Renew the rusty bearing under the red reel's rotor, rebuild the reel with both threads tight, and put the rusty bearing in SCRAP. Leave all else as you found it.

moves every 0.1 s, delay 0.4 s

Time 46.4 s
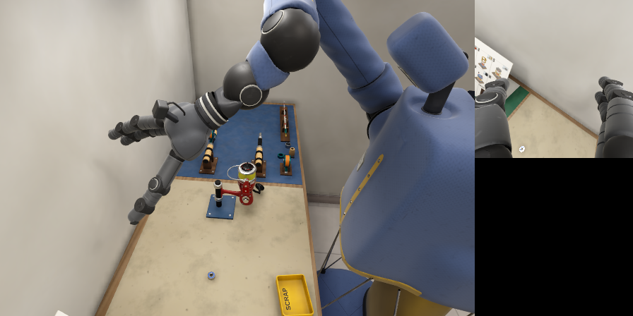C538 R454586356419557486465472589152t500408677i515590678m485590678e536513471

R501499499
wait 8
R502499500t500501500i500499500m500499500
R506502505496503497500t500509500i500491500m500491500e506495504
R511505512491508494500t500512500i500488500m500488500e512490509
R517508520486512491500t500511499i500489499m500489499e507496518
R522512526482516487500t500508499i500490499m500490499e508496526
R525515534479521484500t500506500i500489500m500489500e510496530
R529516538477525482500t500506500i500488500m500488500e513495534
R531517539477528480500t500507500i500488500m500488500e512497535
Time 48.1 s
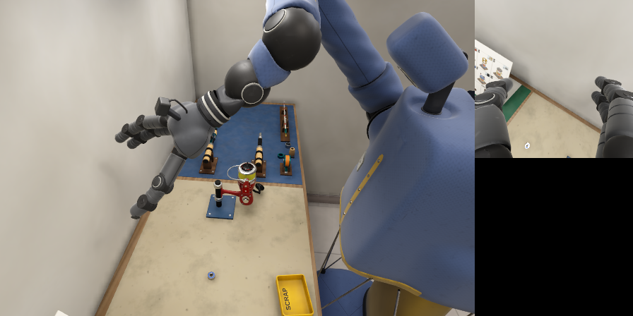C538 R457588360421560487471482594138t500419677i515579679m485579679e540510475

R531517539479530479500t500507500i500488500m500488500e504506537
R531519539482531479500t500508500i500488500m500488500e502509535
R530519539483532479500t500508500i500488500m500488500e509504532
R531518539485534479500t500509500i500488496m500488496e507506532
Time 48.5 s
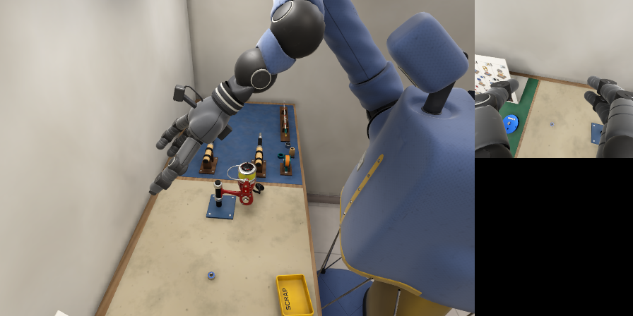C538 R469596375433574489504519598115t500428677i515565678m485565678e546508490

R531518539487535479500t500509500i500488491m500488491e502511532
R530519539490536480500t500510500i500494494m500494494e509505528
R529519539492537481500t500510500i500497496m500497496e508507527
R531519538494537482500t500511494i500499498m500499498e502513528
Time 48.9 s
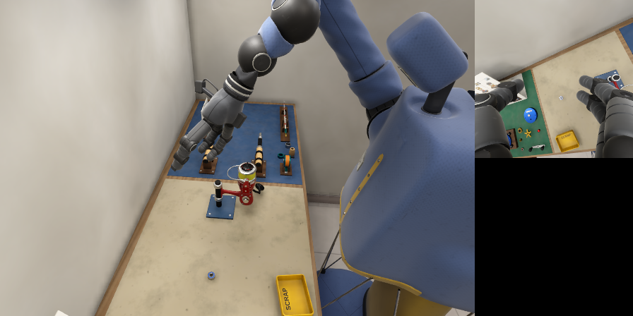C538 R481603391451587491549536579094t500436677i515552678m485552678e548510502

R530519538496537483500t500506497i500498499m500498499e510506525
R526517535498533485500t500510500i500493498m500493498e512503521
R523513529500529487500t500504495i500501500m500501500e505508520
R518511521501522490500t500506498i500497500m500497500
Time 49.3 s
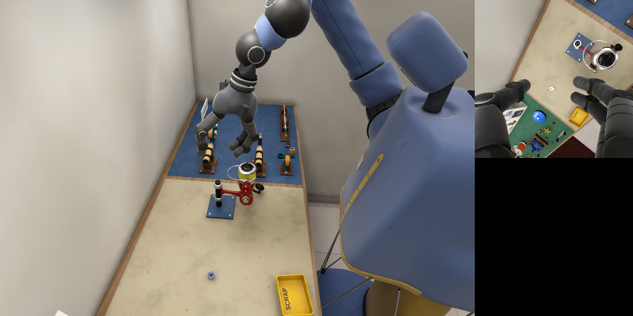C538 R497613411477597496593523527069t500450676i515541670m485541670e552514519

R512508514501515494500t500511496i500494498m500494498
R506504507501508497500t500498497i500502500m500502500
hold
Ri500506501m500506501
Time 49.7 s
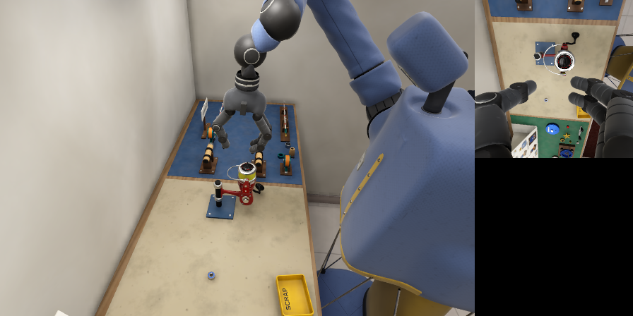C538 R508621426496600499598504480056t500460671i515538669m485538669e555517528

hold
R501499499
hold
R502498499
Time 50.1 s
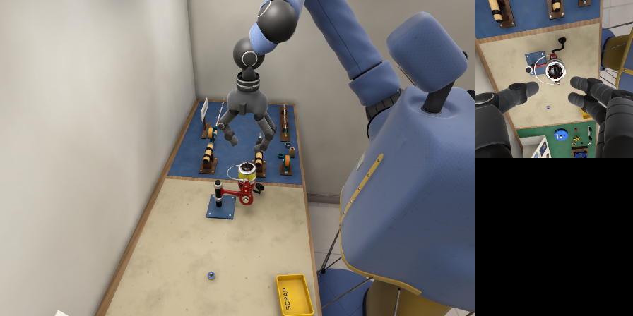C538 R510622429500600500595500470054t500461668i515538669m485538669e555518529

R502498498
hold
hold
hold
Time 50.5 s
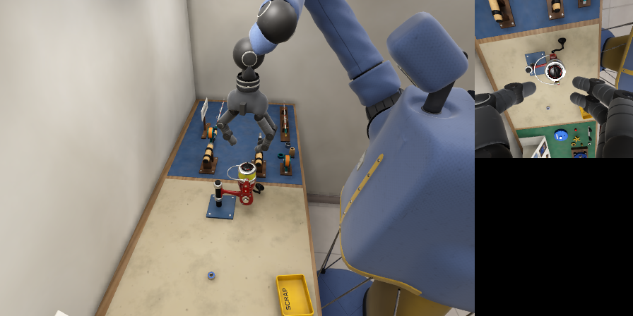C538 R510622429500600500595500470059t500458668i515540669m485540669e555518529

R501505499500517500500t500504495i500495493m500495493
R502511500500534500500t500506491e491511505
R502513500500540500500i500496493m500496493e492510505
R501510500500540500500t500501497i500496497m500496497e502498499
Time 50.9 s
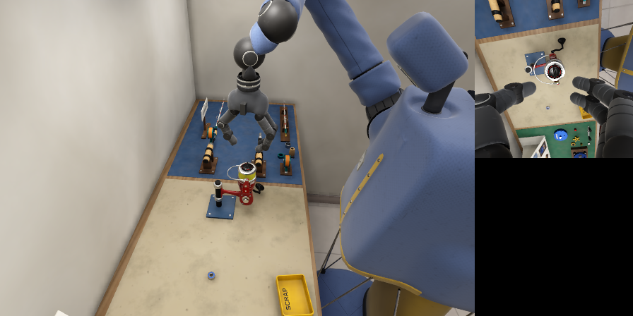C538 R511622429500600500595500470059t500458668i515540669m485540669e555518529

R501509499500540500500t500500499i500496498m500496498e504496499
R502508499500539500500t500501499e498504502
R502509500500539500500t500502500e492511506
R501509501500540500500t500503500i500499500m500499500e491512506
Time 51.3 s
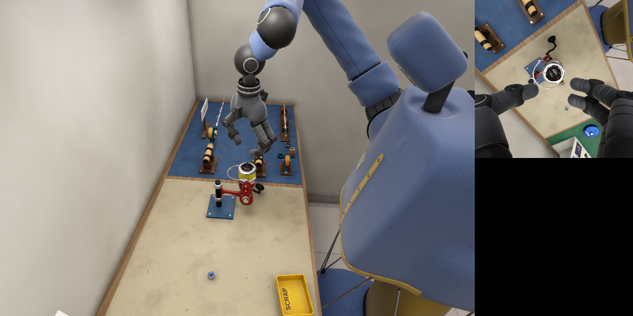C538 R511627430500600500570500429048t500464659i515534661m485534661e552521530

R501511500500539500500t500500501i500499500m500499500e490512506
R502512500500536500500t500504499i500495498m500495498e490513505
R502507499500522500500t500502500i500499500m500499500e494509504
R502502499500508500500i500501501m500501501
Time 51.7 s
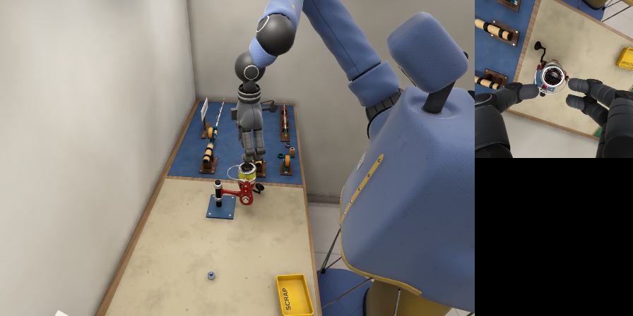C538 R511631430500600500517500401044t500465659i515531660m485531660e551521530

Ri500502501m500502501
hold
R500500498
R500508498
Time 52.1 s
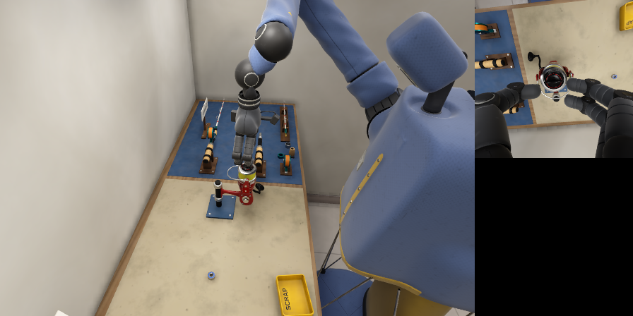C538 R511635430500600500474500403038t500468658i515529659m485529659e548525531

R500516499
R500518499
R500515499
R501510499
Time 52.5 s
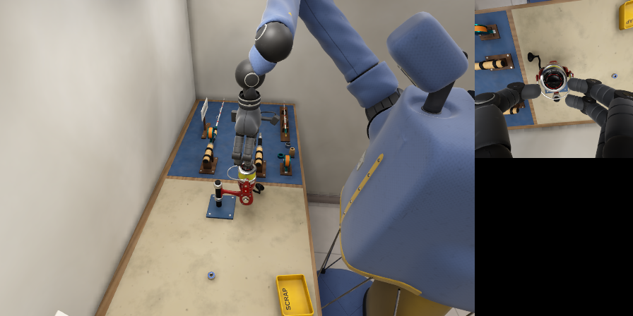C538 R511636430500600500474500403040t500468659i515530660m485530660e548525531

R501507499
R501506498e498502501
R500505498
hold
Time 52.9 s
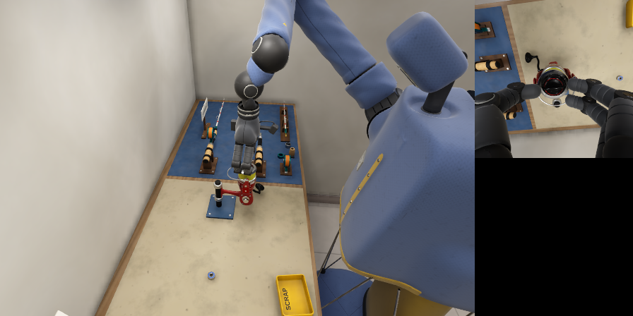C538 R511644430500600500474500403040t500468659i515530660m485530660e543530531

R501500499
hold
hold
R501498499
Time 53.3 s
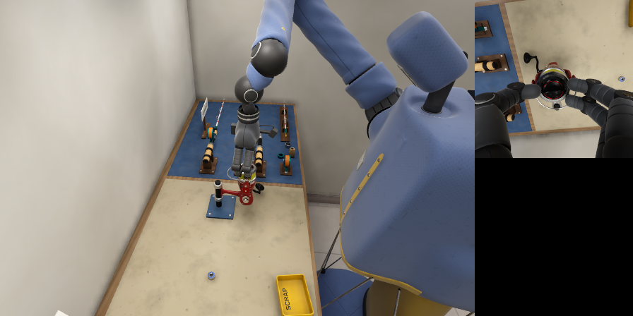C538 R511646430500600500474500403039t500468659i515530660m485530660e542530531

R501496499t500505500i500496500m500496500
R501496499t500506500i500495500m500495500
hold
Rt500498500i500495500m500495500
Ri500495500m500495500
R500499498i500495500m500495500
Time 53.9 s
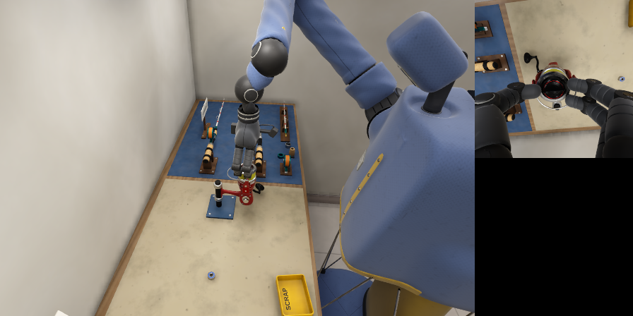C538 R511645430500600500474500403035t500471659i515528660m485528660e543530531

Rt500501500i500499500m500501500
Rt500508497i500496498m500496498
Rt500514494i500491495m500491495
Rt500513494i500490495m500490495
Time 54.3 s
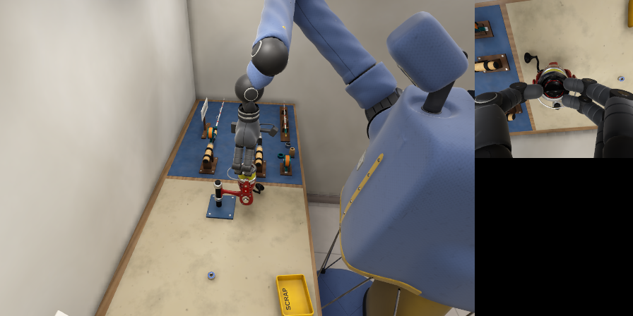C538 R511645430500600500474500403030t500471659i515524660m485523660e543530531

R501499499500497500500
R501499499500480500500t500514493i500488494m500489494
R501499499500463500500t500511495i500490496m500491496e503497500
R501499499500456500500
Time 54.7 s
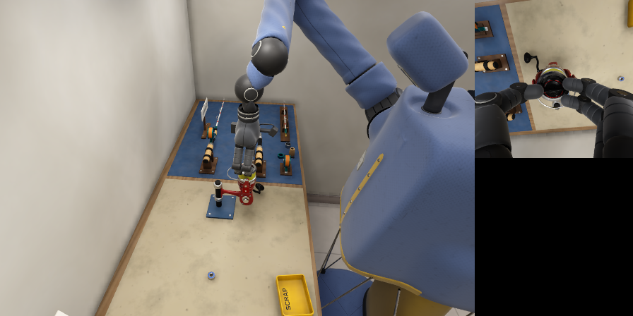C538 R511645430500600500474500403028t500472658i515523660m485523660e543530531

R500499499500454500500t500513494i500489495m500489495e504496499
R500499499500454500500t500515493i500487494m500488494
R500499499500455500500t500516491i500486492m500486493e504495499
R500499499500454500500
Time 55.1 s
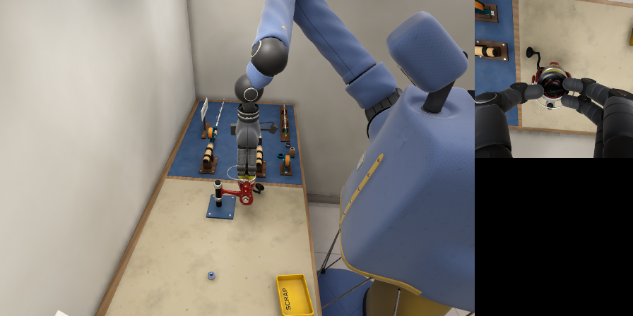C538 R511645430500600500503500400028t500472658i515523660m485523660e543529531

R500499499500454500500e504495499
R500499499500454500500t500516492
R500499499500455500500e504496500
R500499499500455500500
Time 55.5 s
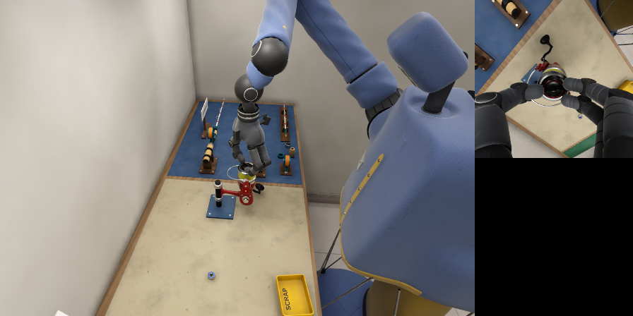C538 R511645430500600500567500426028t500473659i515523660m485523660e545527530

R500499499500454500500e505495499
R500499499500454500500
R500499499500455500500e504495499
R500499499499455500500
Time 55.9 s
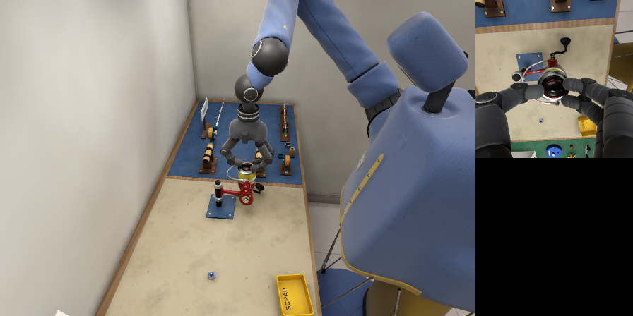C538 R511645430500600500600500495028t500473659i515523660m485523660e547524528

R500499499500454500500e505495499
R500499499500454500500
R500499498500455500500e505494498
R500499499500454500500
